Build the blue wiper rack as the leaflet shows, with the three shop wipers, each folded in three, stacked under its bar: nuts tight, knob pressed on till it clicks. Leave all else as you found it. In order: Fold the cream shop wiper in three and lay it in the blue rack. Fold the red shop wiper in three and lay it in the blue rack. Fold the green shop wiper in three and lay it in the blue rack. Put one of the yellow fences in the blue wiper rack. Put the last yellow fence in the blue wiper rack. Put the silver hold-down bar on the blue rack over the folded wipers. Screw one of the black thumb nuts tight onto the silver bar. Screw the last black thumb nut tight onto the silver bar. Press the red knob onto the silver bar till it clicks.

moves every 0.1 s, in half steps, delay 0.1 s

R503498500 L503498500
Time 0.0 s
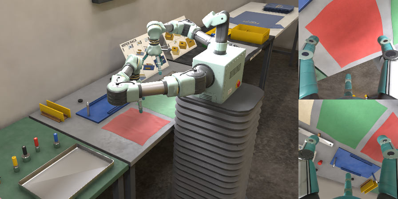C529 R505693707500600500443500418142t500418647i571541647m429541647e556645754 L478717638500600500557500582142t500582647i571459647m429459647e464665569

Le498492501
Re500502500 Le500478500
Re500502500 L503496500e500468500
Le501460502
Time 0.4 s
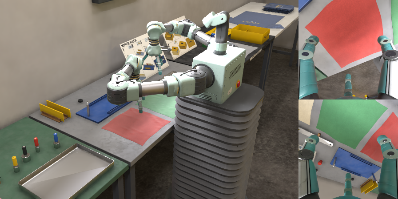C529 R505693707500600500443500418142t500418647i571541647m429541647e556646753 L478717638500600500557500582142t500582647i571459647m429459647e464663569

Le501464502
hold
hold
hold
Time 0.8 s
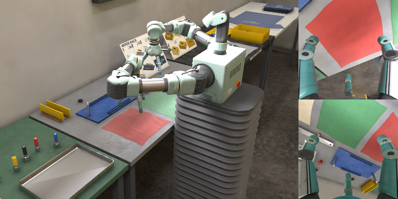C529 R505693707500600500443500418142t500418647i571541647m429541647e556645753 L478717638500600500557500582142t500582647i571459647m429459647e464657569

R519500516t500503500i497499500m503499500 L516490525500466500500t500497500i497502500m503502500
R537502530t500512500i490494500m510494500 L532482551500430500500t500488500i490506500m510506500
R549504544i490494500m510494500 L543478570500406500500t500488500i490506500m510506500
R550504545t500510500i491495500m509495500 L547478575498402501500t500490500i490505500m510505500
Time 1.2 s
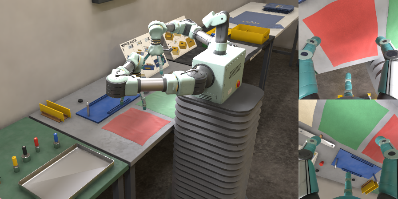C529 R508694710500600500443500418133t500425647i564537647m436537647e559646756 L481715643500600500533500594133t500575647i565463647m435463647e463658574

R549502544t500507499i491495499m509495499 L546478573500402500500t500493500i490505500m510505500
R547502540t500506500i491495500m509495500 L545478569500402500500t500494500i490506500m510506500
R547502540t500505500i491494500m509494500 L544478567500400500500t500495500i491506500m509506500
R547504540t500506500i490494500m510494500 L543478570500400500500t500494500i491506500m509506500
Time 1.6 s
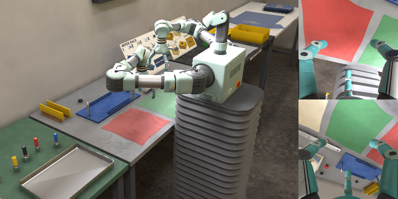C529 R517695719500600500443500418109t500435647i554531647m446531647e569647762 L489711656500600500472500596109t500565647i553469647m447469647e460660591

R548504542t500507500i490494500m510494500 L545478571500400500500t500493500i490506500m510506500
R548504542t500508500i490495500m510495500 L545478571500402500500t500492500i490505500m510505500
R548504542t500508500i496498500m504498500 L545478569500402500500t500492500i496502500m504502500
R547502540t500508500i496498500m504498500 L542478568501402502500t500492500i496502500m504502500
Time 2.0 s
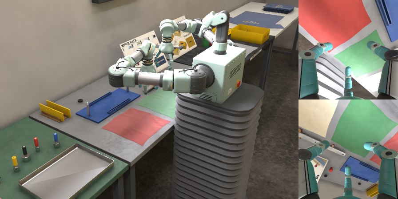C529 R525696726500600500443500418087t500443647i543525647m457525647e579648768 L496708670500600500421501561087t500556647i542476647m458476647e461662608

R547502540t500508500 L542478568501400502500t500492500i498501500m502501500
R547502540t500499500i496498500m504498500 L542478568500400500500t500501499i496503499m504503499
R547504540t500508499i486492497m514492497 L543478570500402500500t500492499i485509497m515509497
R547504540t500502500i498499500m502499500 L542478568500402500500t500498500i498501500m502501500e533498583
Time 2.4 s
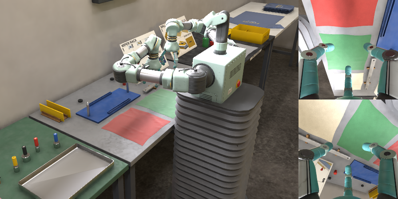C529 R533697734500600500443500418078t500449647i539523647m461523647e590649772 L504704682500600500400500502077t500551647i539478646m461478646e465664625

R545502539t500512499i490494498m510494498 L542478568500402500500t500488499i491505499m509505499
R544502540t500501500i507504501m493504501 L542478568500402500500t500500501i508495501m492495501
R544502540t500499500 L544478567500402500500t500501500
R543502538 L540480562501406502500
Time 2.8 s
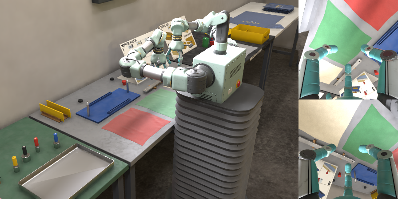C529 R542698742500600500443500418065t500457646i534520646m466520646e602650774 L512700696500600499417500444065t500543647i534480646m466480646e472663640

R529500523e531504502 L527486540503436500500e524460532
L513492518503470500500
R503498498 L502494499502492499500
hold
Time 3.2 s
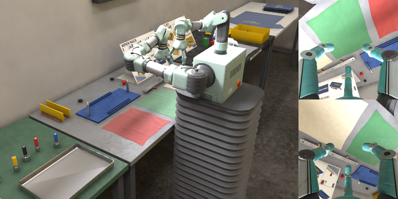C529 R547699747500600500443500418075t500454646i539523646m461523646e609651775 L516698703500600500443500418076t500546646i540477646m460477646e477659648

L499498496
hold
hold
R502496496 L503496498
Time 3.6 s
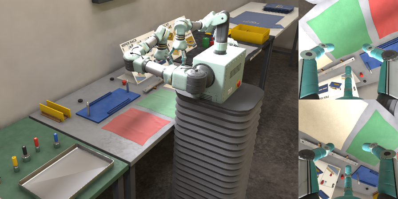C529 R546699747500600500443500418075t500454646i539523646m461523646e610651775 L516698703500600500443500418076t500546646i540477646m460477646e477658648

R501494494 L504496495
R501494494
hold
hold
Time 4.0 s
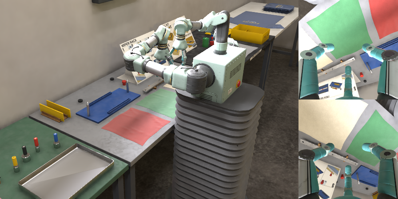C529 R547698746500600500443500418075t500454646i539523646m461523646e610651775 L516698703500600500443500418076t500546646i540477646m460477646e477658648

hold
R500500497 L500500497
R500510497e497514500 L500510497e500514500
R502526496e497528500 L500526497e500530500
R502542496e497544500 L500542497e500546500
R500552497e498554501 L500552497e500554500
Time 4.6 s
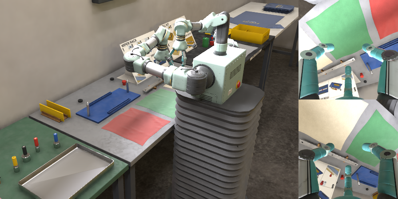C529 R547701746500600500443500418075t500454646i539523646m461523646e610653775 L516701703500600500443500418076t500546646i540477646m460477646e477661648

R500558497e497558500 L500558497e500558500
R500552497e497556500 L500554497e500554500
R500548497e497552500 L500550497e500554500
R500548497e497552500 L502548496e500552500
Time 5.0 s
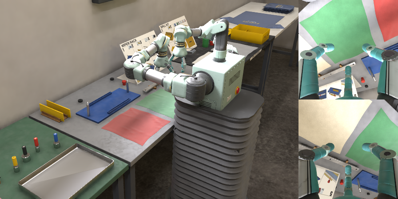C529 R547711747500600500443500418075t500454646i539523646m461523646e610663775 L516711703500600500443500418076t500546646i540477646m460477646e477671648

R500550497e497554500 L502548496e500554500
R499500498 L499500498
R500506497
hold
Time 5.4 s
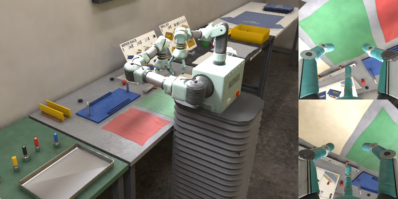C529 R547714746500600500443500418075t500454646i539523646m461523646e610665775 L516714703500600500443500418076t500546646i540477646m460477646e477673648

hold
hold
hold
B500498500
B501495500
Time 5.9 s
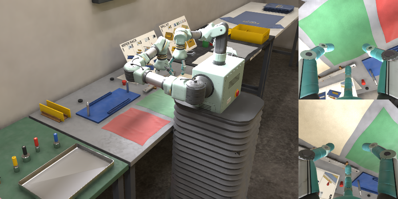C529 R547714746500600500443500418075t500454646i539523646m461523646e610666775 L516714703500600500443500418076t500546646i540477646m460477646e477674648

B501492500
hold
hold
R498498497 L498498497
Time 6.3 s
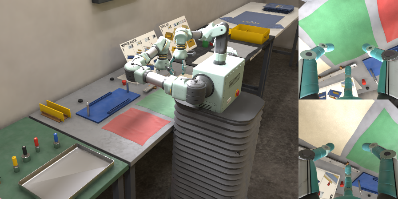C529 R548714747500600500443500418075t500454646i539523646m461523646e611666776 L517714704500600500443500418076t500546646i540477646m460477646e478674649

hold
hold
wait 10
R503500500 L503500500
R512510521 L512510521
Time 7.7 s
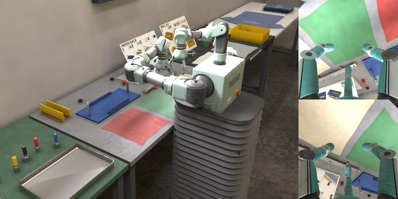C529 R547714747500600500443500418075t500454646i539523646m461523646e610666776 L517714704500600500443500418076t500546646i540477646m460477646e478674649

R525524544 L526524546
R533532563 L534532564
R537534567 L538536569
R537534567 L537536567
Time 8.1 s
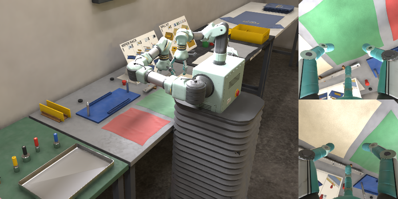C529 R551718754500600500443500418075t500454646i539523646m461523646e617668776 L520718711501600499443500418076t500546646i540477646m460477646e482676655

R535534566 L535536566
R534534567 L535534566
R535536566 L535534566
R535534566 L537534565
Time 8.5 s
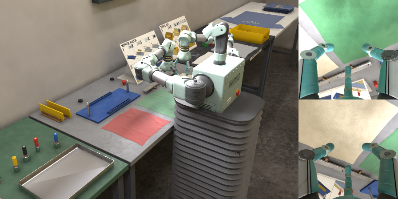C529 R557725767500600499443500418075t500454646i539523646m461523646e626672775 L527725724500600499443499418076t500546646i540477646m460477646e492679664

R534534564 L535534566
R534534564 L537534567
R534532564 L536532563e573496546
R531528556e516508495 L526524543e551468532
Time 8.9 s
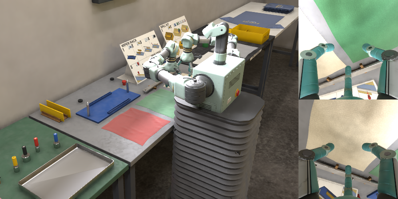C529 R563732779500600499443500418075t500454646i539523646m461523646e633675774 L533732736501600499443499418076t500546646i540477646m460477646e504682673

R527524547e508502497 L511510522e525460514
R521516539 Le509472506
R515512524
R494482482 L500498497500500500500
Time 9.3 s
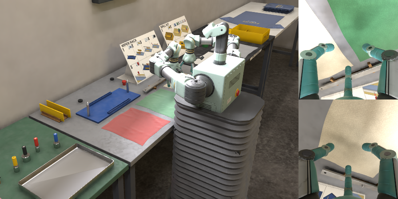C529 R569738789500600499443500418075t500454646i539523646m461523646e637676774 L537735742500600499443499418076t500546646i540477646m460477646e510677677

R487474472
hold
R498494494500500500500
hold
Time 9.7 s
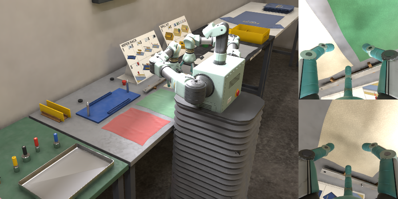C529 R568736788500600500443500418075t500454646i539523646m461523646e637676774 L537735742500600499443499418076t500546646i540477646m460477646e510677677

R500496497
hold
hold
hold
R500498500 L499498498
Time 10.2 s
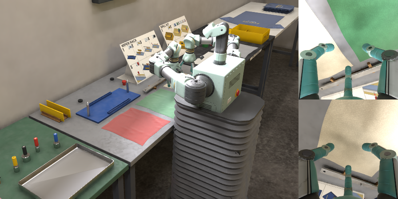C529 R568736787500600500443500418075t500454646i539523646m461523646e637676774 L537735742500600499443499418076t500546646i540477646m460477646e509677677

L498498497500498500500
hold
hold
R500500500 L499500498
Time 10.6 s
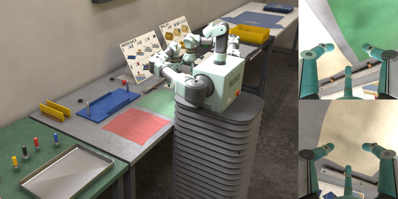C529 R568736787500600500443500418075t500454646i539523646m461523646e637675774 L537734742500600499443499418076t500546646i540477646m460477646e509677677

hold
hold
L499498496
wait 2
B495500500
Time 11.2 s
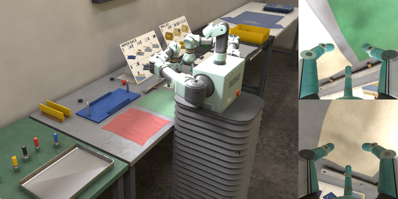C529 R568736788500600499443500418075t500454646i539523646m461523646e636676774 L536735742500600499444499417076t500546646i540477646m460477646e510677677

B485500500
B476500500
R510492493 B476500500
hold
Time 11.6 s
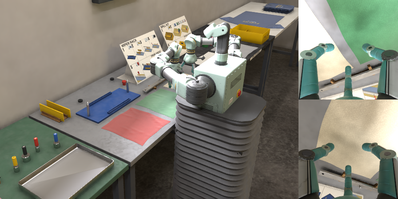C529 R571737785501600499443500418075t500454646i539523646m461523646e641676770 L540735739500600499444499417076t500546646i540477646m460477646e514677674

hold
hold
hold
hold
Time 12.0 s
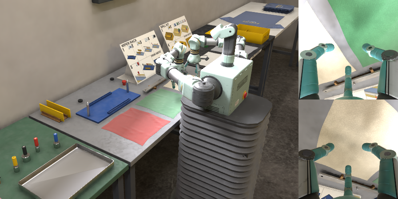C529 R575736783500600499443500418075t500454646i539523646m461523646e643676769 L543735737500600499444499417076t500546646i540477646m460477646e517677672

hold
hold
hold
hold
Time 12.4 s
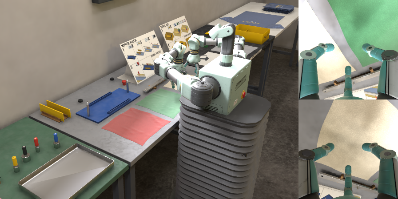C529 R575736782500600500443500418075t500454646i539523646m461523646e644676769 L544735737500600499444499417076t500546646i540477646m460477646e517677672

hold
hold
hold
R515468487500474500500 L490464480
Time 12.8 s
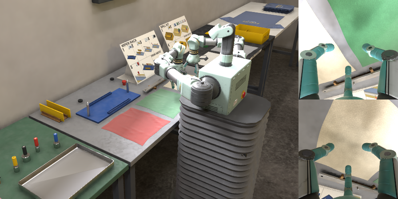C529 R574736783500600499443500418075t500454646i539523646m461523646e643676769 L543735737500600499444499417076t500546646i540477646m460477646e517677672

R529442479500446500500 L477434462
R546428469501420502500 L463420438
R561436461501408502500 L455428421502500499500
R574448456500402500500 L447440407
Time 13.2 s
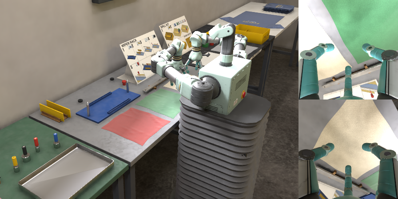C529 R579729780500600500468500405075t500454646i539523646m460523646e648674767 L540726732500600499444499417076t500546646i540477646m460477646e510671668

R585456453502402499500 L443444401
R591460451502416499500 L440448397500502500500
R592460450499434498500 L444452402
R592460450499462498500 L462468434
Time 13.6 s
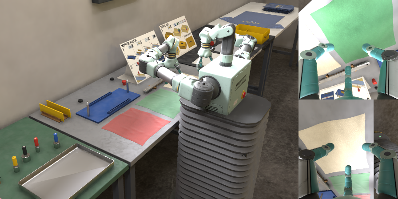C529 R594720772499600501527501404075t500454646i540523646m460523646e662675762 L530716715500600501443501418076t500546646i540477646m460477646e494665654

R586464452499482498500 L484484467
R558476468 L497494492
R528488484
hold
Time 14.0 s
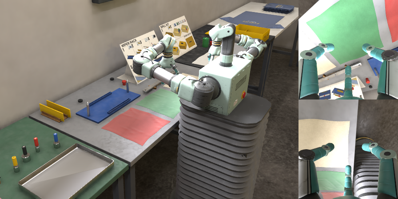C529 R609714764499600501543501410075t500454646i540523646m460523646e675678754 L525712707500600501443501418076t500546646i540477646m460477646e488663647

hold
hold
hold
hold
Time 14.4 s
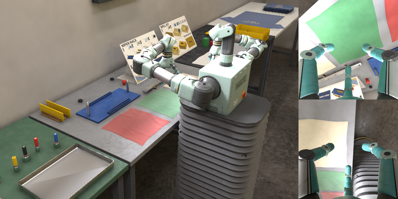C529 R609714764500600500543500410075t500454646i540523646m460523646e675678754 L524712707500600500443500418076t500546646i540477646m460477646e488663647

L502496496
R500496497
hold
hold
R500500497e498506501 L499502496
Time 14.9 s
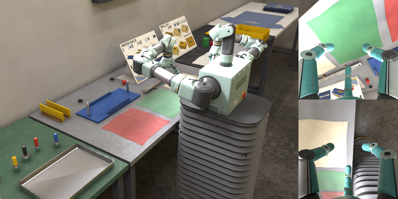C529 R609714764500600500543500410075t500454646i540523646m460523646e675678754 L525712707500600500443500418076t500546646i540477646m460477646e488663647

R500512497e497520502 L500514497e502522503
R500530497e497538502 L500532497e502540503
R500548497e497552502 L500548497e502554503
R500558497e498558501 L500558497e502560503
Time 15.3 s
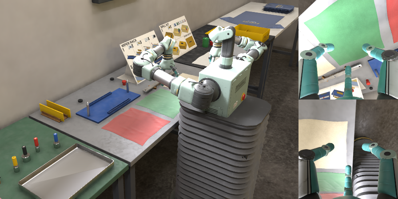C529 R609718764500600500543500410075t500454646i540523646m460523646e675682754 L525716707500600500443500418076t500546646i540477646m460477646e488666647

R500560497e500558500 L500560497e501560504
R500554497e500550500 L500554497e501554504
R500542497e500540500 L502542496e502544503
R500526497e495538504 L502528496e504536502
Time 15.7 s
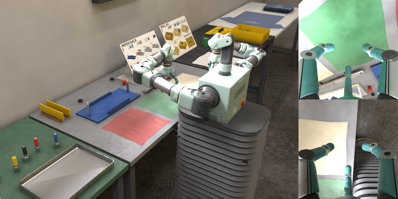C529 R609729764500600500543500410075t500454646i540523646m460523646e675692754 L524727707500600500443500418076t500546646i540477646m460477646e488677647

hold
R500500497
hold
hold
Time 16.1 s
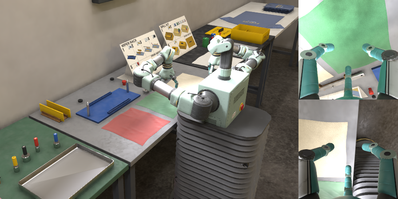C529 R609732764500600500543500410075t500454646i540523646m460523646e674697754 L525730707500600500443500418076t500546646i540477646m460477646e488681647

hold
hold
R457496482500524500500 L500500493
R414496466500548500500 L498500487
R380496454500562500500 L497500482
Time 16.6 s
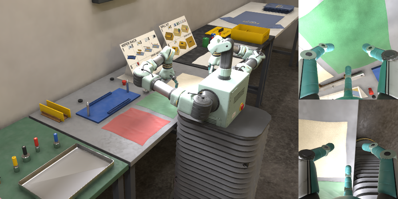C529 R608732763500600500539500408075t500454646i540523646m460523646e673696755 L525730706500600500443500418076t500546646i540477646m460477646e488681647

R376496452500566500500 L495500484
R378496451500566500500 L498500484
R380494451498566501500e373462540 L501500484498498501500
R380496451500566503500 L503500483
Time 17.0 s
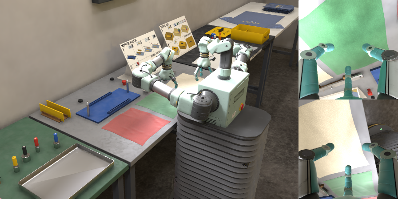C529 R585731755501600500501500400075t500454646i540523646m460523646e652688766 L524730704500600500443500418076t500546646i540477646m460477646e487682645

R380496451500568503500 L500500483
R379496452500568500500 L500500483
R385496455500564500500 L498500484
R422496468500544500500
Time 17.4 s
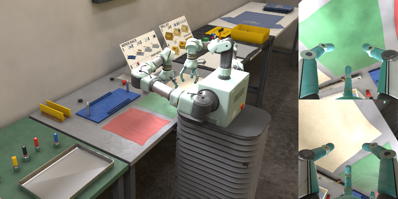C529 R563731747501600500460500409075t500454646i540523646m460523646e628683771 L524731701500600500444499417076t500546646i540477646m460477646e486682643

hold
hold
R503496498500500503500
hold
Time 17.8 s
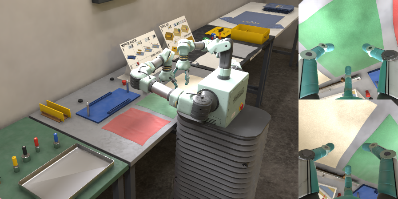C529 R553731743501600500443500418075t500454646i540523646m460523646e616683771 L524731700500600500444500417076t500546646i540477646m460477646e485682643

hold
hold
R499498498 L499498496
R499498498 L498498497
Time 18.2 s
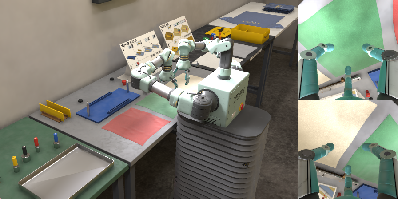C529 R553731743500600499443500418075t500454646i540523646m460523646e616683771 L524731700500600500444499417076t500546646i540477646m460477646e485682643

hold
hold
hold
hold
B502494500
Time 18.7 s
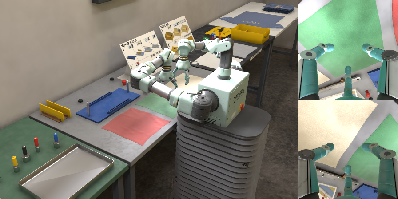C529 R553731743500600499443500418075t500454646i540523646m460523646e616683771 L523731700500600500444499417076t500546646i540477646m460477646e485682643

B505483500
B508471500
B510460500
B513451500
